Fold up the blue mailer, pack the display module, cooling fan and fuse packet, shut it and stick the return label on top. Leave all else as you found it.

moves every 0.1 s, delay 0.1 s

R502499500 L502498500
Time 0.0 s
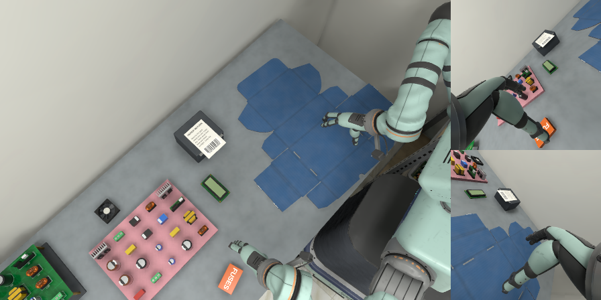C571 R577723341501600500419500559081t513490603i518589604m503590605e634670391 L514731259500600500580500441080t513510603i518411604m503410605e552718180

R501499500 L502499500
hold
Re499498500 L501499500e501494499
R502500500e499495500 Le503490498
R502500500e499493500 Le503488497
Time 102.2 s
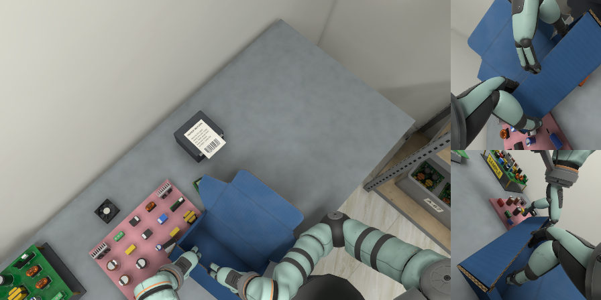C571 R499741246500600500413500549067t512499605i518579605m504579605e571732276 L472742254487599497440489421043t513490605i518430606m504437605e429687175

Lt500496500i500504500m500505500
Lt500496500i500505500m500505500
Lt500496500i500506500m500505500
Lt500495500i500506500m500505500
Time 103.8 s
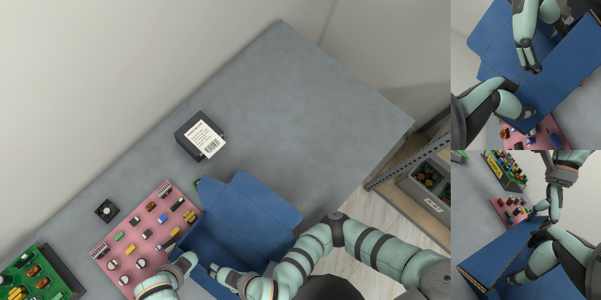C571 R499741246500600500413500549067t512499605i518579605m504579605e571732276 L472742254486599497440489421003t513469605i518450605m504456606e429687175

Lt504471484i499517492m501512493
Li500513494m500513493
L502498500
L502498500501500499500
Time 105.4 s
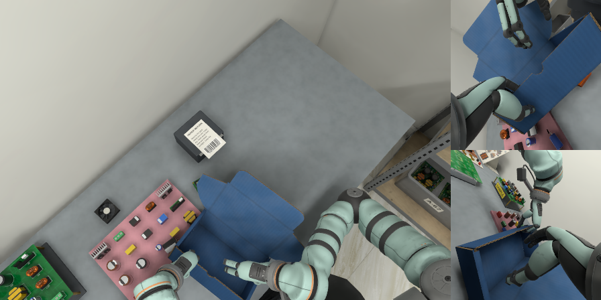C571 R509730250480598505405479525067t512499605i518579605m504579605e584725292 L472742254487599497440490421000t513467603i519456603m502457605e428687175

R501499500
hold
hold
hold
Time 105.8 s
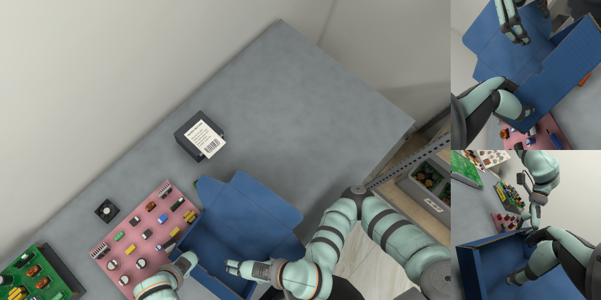C571 R509730250480598505405479524067t512499605i518579605m504579605e585725292 L472742254487599497440490421000t513467603i519456603m503457605e428687175

hold
R502499500
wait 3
L501498501
L500498502 B498500500
L499498503 B496500500
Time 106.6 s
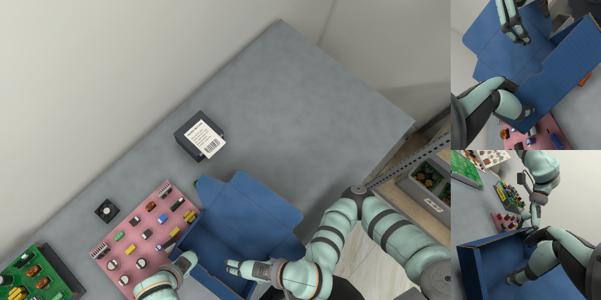C571 R509730250480598505405479524067t512499605i518579605m504579605e585725292 L472742255487599497440490421000t513467603i519456603m503457605e429687175

R502498499 L499498504m502515490 B494500500
L499498505 B493500500
L498498506 B492500500
L496498508 B490500500
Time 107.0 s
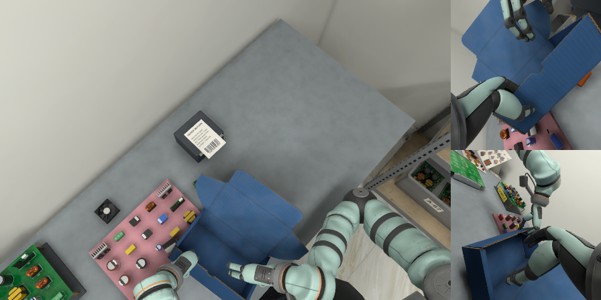C571 R511730248480598505405479524067t512499605i518579605m504579605e586725289 L472742254487599497440490421000t514467603i519456603m503457605e430688174

L495498510 B489500500
L496498510 B488500500
L495498510 B487500500
L494498511 B486500500
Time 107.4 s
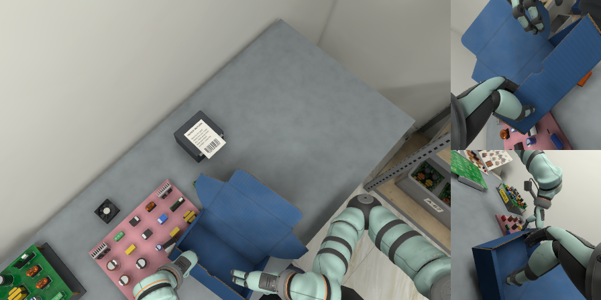C571 R513730243480598505405479524067t512499605i518579605m504579605e589725285 L472742255487599497440490421000t514467603i519456603m503457605e433688172

L494498512 B486500500
L494498513 B485500500
L494498514 B484500500
L493499513 B484500500
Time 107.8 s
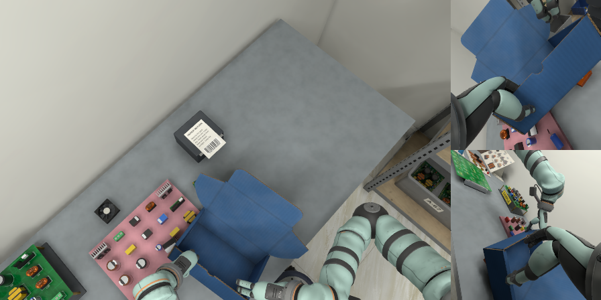C571 R517730238480598505405479524067t512499605i518579605m504579605e593725279 L472742255487599497440490421000t514467603i519456603m503457605e437689171

L493498513 B484500500
L493498513 B484500500
L493498513 B484500500
L493498513 B484500500
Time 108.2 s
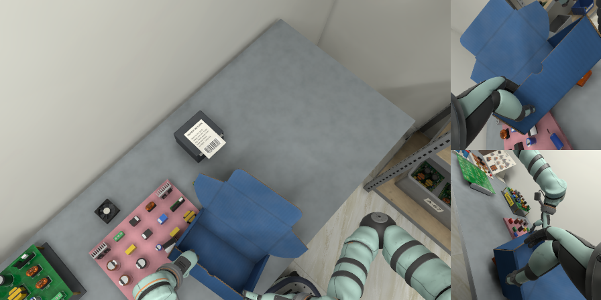C571 R521730231480598505405479524067t512499605i518579605m504579605e596725273 L472742255487599497440490421000t514467603i519456603m503458605e441691169

L494498513 B485500500
L494498513 B485500500
L494499512 B486500500
L495498511 B487500500
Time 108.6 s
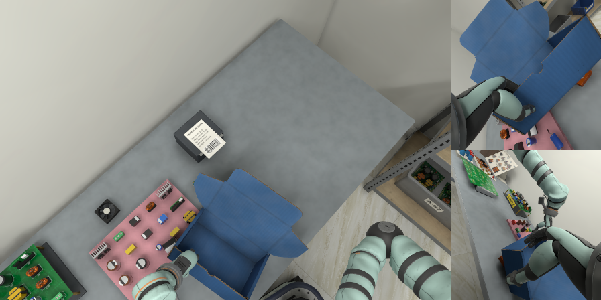C571 R524730226480598505405479524067t512499605i518579605m504579605e600725267 L472742255487599497440490421000t514467603i519456603m503458605e445692168

L495498510 B488500500
L496499509 B489500500
L497498508 B490500500
L497498507 B491500500
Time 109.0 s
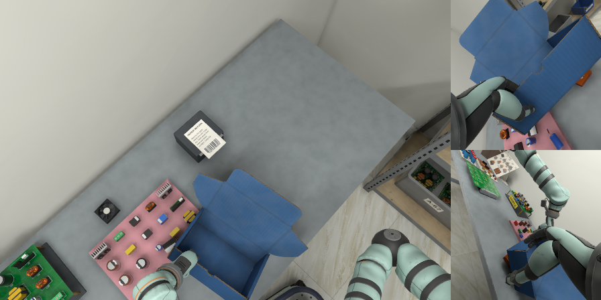C571 R526730221480598505405479524067t512499605i518579605m504579605e602725263 L472742255487599497440490421000t514467603i519456603m503458605e449692168

L498498506 B493500500
L499498505 B494500500
L499499504 B495500500
hold
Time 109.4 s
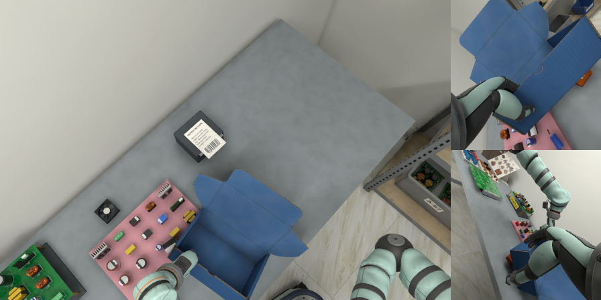C571 R528730219480598505405479524067t512499605i518579605m504579605e604725261 L472742255487599497440490421000t514467603i519456603m503458605e451692167

L501498500m501516489
hold
hold
hold
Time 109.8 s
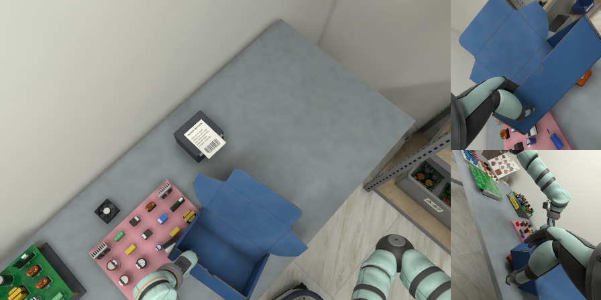C571 R528730219480598505405479524067t512499605i518579605m504579605e604725260 L472742255487599497440490421000t514467603i519456603m504458605e451692167

hold
L502493499
L501488499
L501485500
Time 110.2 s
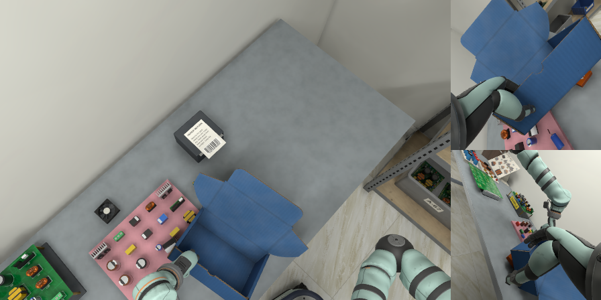C571 R528730219480598505405479524067t512499605i518579605m504579605e604725260 L472740255487599497440490421000t514467603i519456603m504458605e451691167

L501483500
L501479500
L502475499
L502473499t501473485i497514493m500513491
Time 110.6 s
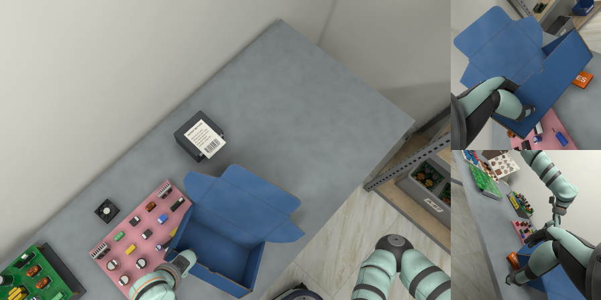C571 R528730219480598505405479524067t512499605i518579605m504579605e604725260 L472732255487599497440490421000t515467603i519455604m504460603e450687167

L501473500
L502475500
L502479500
L501487500i496515492m500512492
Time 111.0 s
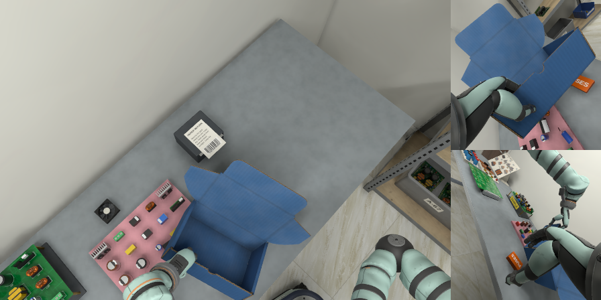C571 R528730219480598505405479524067t512499605i518579605m504579605e604725260 L472722255487599497440490421000t515467603i521456604m504459604e449681168

hold
hold
Li498514493m500513491
hold
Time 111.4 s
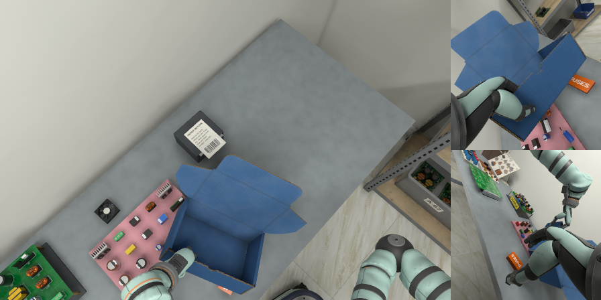C571 R528730219480598505405479524067t512499605i518579605m504579605e604725260 L472721255487599497440490421000t515467603i519455604m504460603e449681168

hold
L502499499i496515492m500512492
hold
hold
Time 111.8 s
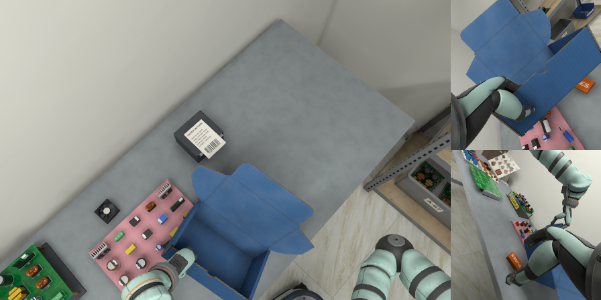C571 R528730219480598505405479524067t512499605i518579605m504579605e604725260 L472721255487599497440490421000t514467603i517455604m504459604e449681168

Li500512494m500513492
Li501511495
hold
Lt500474486i501513494m500510494 B501497500
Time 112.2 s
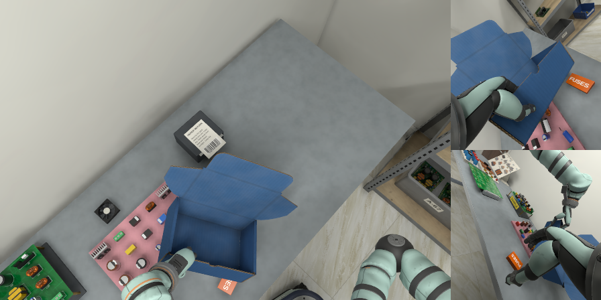C571 R528730219480598505405479524067t512499605i518579605m504579605e604725260 L472721255487599497440490421000t515466603i515454604m504461603e449681168

B504489499
B509479497
Lt499474486i500515493 B513468495
B517458494
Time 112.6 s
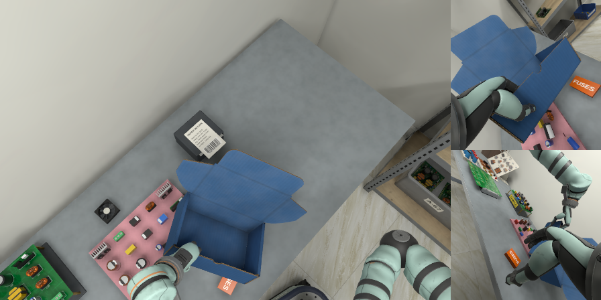C571 R533730226480598506405479525067t512499605i518579605m504579605e611725268 L478721262487599498439490421000t515466603i517454604m504460603e455681177

B520450494
Lt499475486i502513494 B522445493
B522442493
B522442492
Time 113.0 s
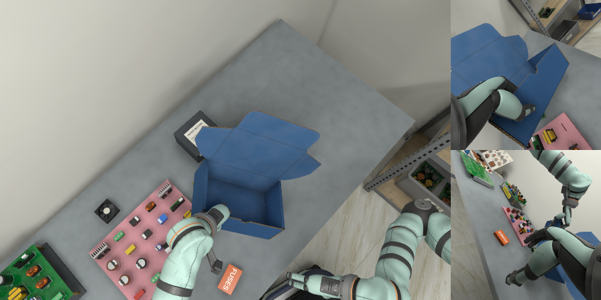C571 R551730248480598505406479527067t512499605i518579605m504579605e628725287 L497721286487599497438490422000t515466603i515454604m504461603e471681199

B522444492
B521449493
Lt498475486i501514493 B518455494
B515463495
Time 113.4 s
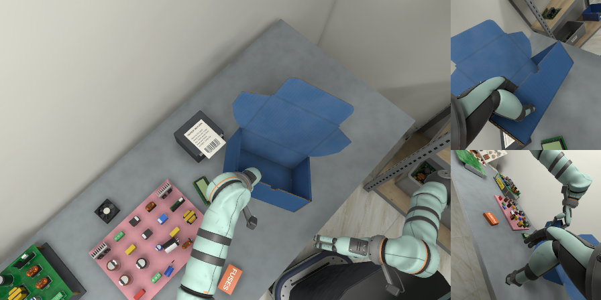C571 R567730266480598506407479529067t512499605i518579605m504579605e642725302 L513721305487599497436489424000t515466603i515454604m504460603e483681216

L499498496 B511472497
B507483498
hold
Lt497475486m500509494
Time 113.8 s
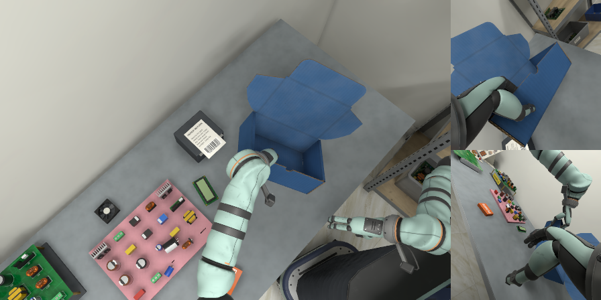C571 R575730276480598506407479529067t512499605i518579605m504579605e652725312 L522721315486599497436489424000t515466603i514454604m504461603e492681228

hold
hold
hold
hold
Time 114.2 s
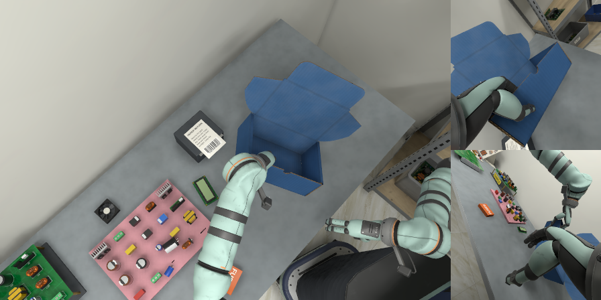C571 R574730275480598506407479529067t512499605i518579605m504579605e652725312 L520721313487599498436490424000t514466603i514454604m504460603e492681228

Lt496475486i502515493m500509495
hold
hold
hold
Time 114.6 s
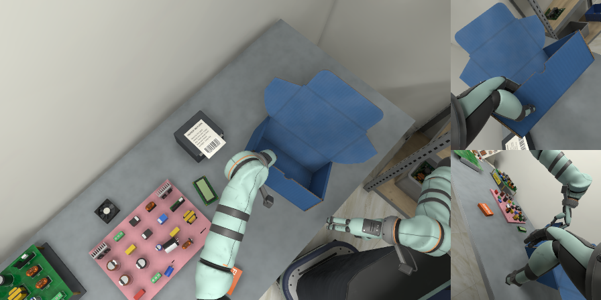C571 R574730275480598506407479529067t512499605i518579605m504579605e652725312 L521721314487599498436490424000t511466603i522458603m504455606e492681228

R507505505499506498500 L510500499501494499500i495509495m500517489
R515512512497513496500 L520502500502487499500t505476488i495505497m500519488
R521518517496519495500 L524503500502483498500
R524522520496523494500 L526503499503482498500t509477488i497507496
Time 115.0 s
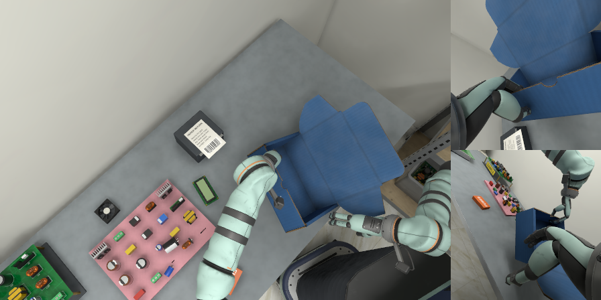C571 R579735280486599505413485546067t512499605i518579605m504579605e657730309 L527722314489599498449492414000t505465602i517458603m504455606e492681228

R525524522496524493500 L526504499503483498500
R526523524496523493500 L525504498503483497500
R530519530496521494500e529509491 L525504499503482497500t510477488m501518487
R535513535497517495500e536500502 L526504499502482498500
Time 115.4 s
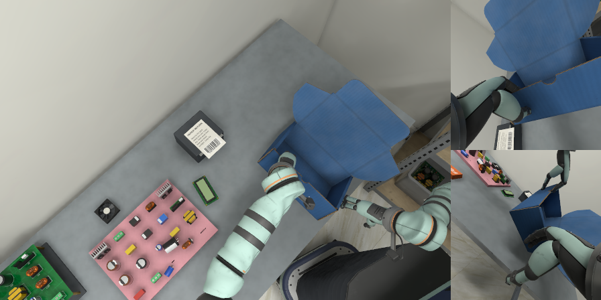C571 R591745291497600501433497574067t512499605i518579605m504579605e668737302 L538725313492600500474498404000t506465602i516458603m504455606e493682231

R538504539499510497500e543488512 L526503500502482498500
R538496541 L526503500503482498500t511476488m501519488
R538492541 L526504499503483498500
R538491540 L526504498503483498500
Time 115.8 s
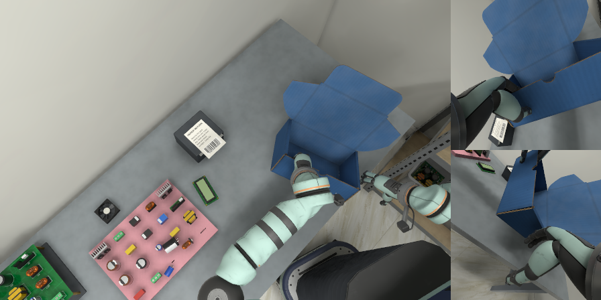C571 R608745309499600500439500579067t512499605i518579605m504579605e690728308 L549727314494600501500502400000t507465602i516457603m504456606e497685238

R536491539 L525504498503482498500t512476487
R533492536 L524505498503482498500
R526494528 L524509498504482498500
R518495519 L523514498505483498500
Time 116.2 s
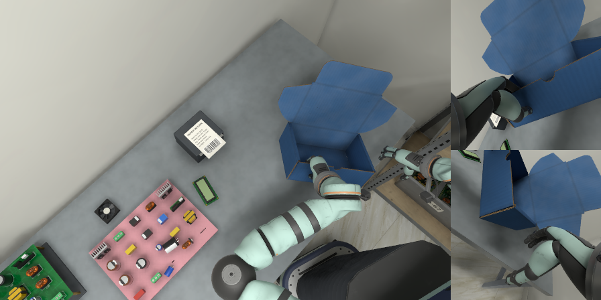C571 R622742325499600500439500579067t512499605i518579605m504579605e709715309 L560731313496600505528506404000t508465602i516456603m504456606e504689249

R509497509 L518518498505487499500
R502498502 L512521498506491500500t511476487m501518487
L507523497506495501500
L503522497505498501500
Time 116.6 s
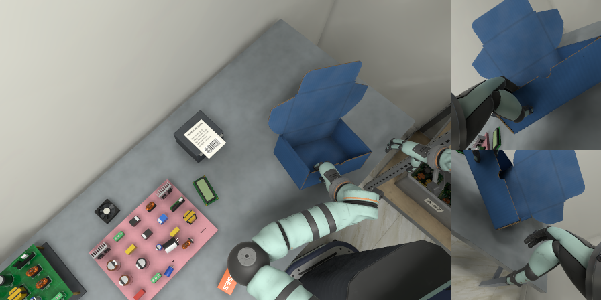C571 R624742327500600500439500579067t512499605i518579605m504579605e712713309 L566741314494599512541513410000t510466602i516455604m503457605e511698253

L501513498
Lt509476487i500514493
hold
hold
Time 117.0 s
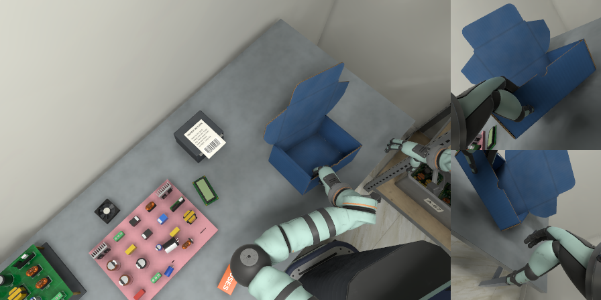C571 R624742327500600500439500579067t512499605i518579605m504579605e712713309 L566744313494599514542515410000t512466603i515455604m503458604e512700253

Li502513494
L499498499501499501500
R498498498 L498498499
L498498498
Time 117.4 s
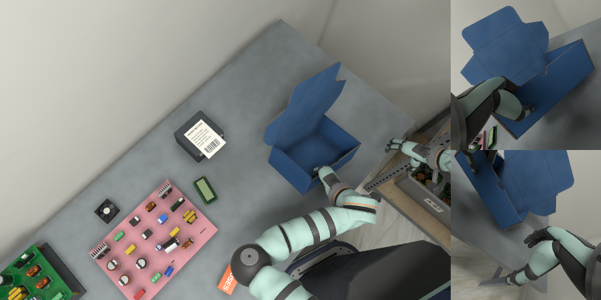C571 R624742327500600500439500579067t512499605i518579605m504579605e712713309 L566744313493599514542516411000t513466603i517454604m503458604e512701253

L498498498500500500500i499514493
hold
L500498499i499515493m501514490
L501499499501500500500
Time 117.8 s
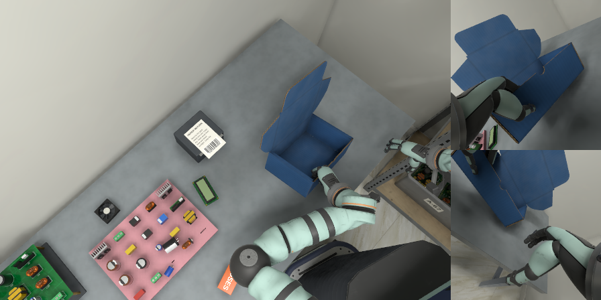C571 R624742327500600500439500579067t512499605i518579605m504579605e711713309 L565744313493599514542516411000t515466603i518454604m503460603e511700252

L501504499504502499500t503476487
L500511498508504498500
L500516497510504497500t500476488i502515493m501511493
L500518496511505496500t498477488i502516492m501508495e493509485
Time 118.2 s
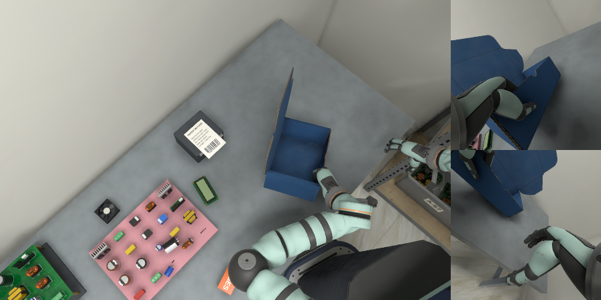C571 R624742327500600500439500579067t512499605i518579605m504579605e712713309 L566749314497597524539523411000t520463602i514455604m504466600e510704248

L500520497511505496500e493508486
L500520498511505496500t495478489i502517492m500505497
R500499499 L500518499510505497500t493479489i501518491
L501515499508505498500i500519490m500502499
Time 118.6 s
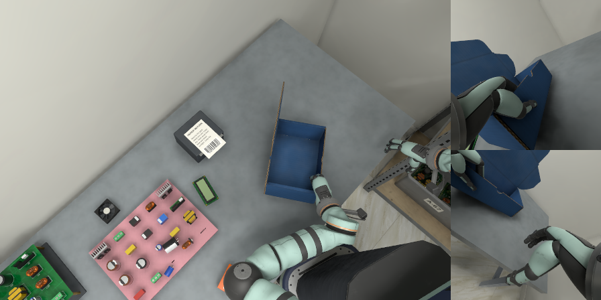C571 R624742327500600500439500579067t512499605i518579605m504579605e711713309 L566758314505592539534535413000t522462602i517454604m504469599e508708242

L501512499507503498500t491478488m500501500
L500510499506502498500
L500508499504502498500t490478488m500501500
L500507500503502499500
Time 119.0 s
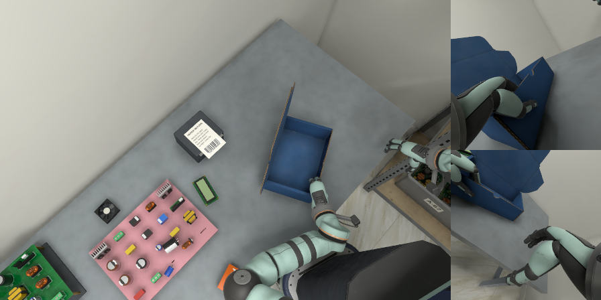C571 R624742327500600500439500579067t512499605i518579605m504579605e711713309 L567763314509588546531541415000t522462602i517454604m504468600e508712239

L500504500t488478487i499520489m500500499
hold
Lt487478487m500499500
hold
L499500499500501500500
